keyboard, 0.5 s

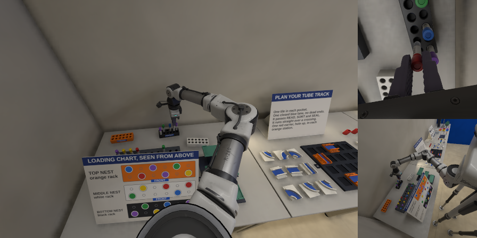R -32 550 570, -2 100 -1, -19 1 98, 15. Base. Camera 1466, 0 67 74, 100 0 0

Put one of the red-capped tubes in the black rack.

> a1 f14 w1 x4
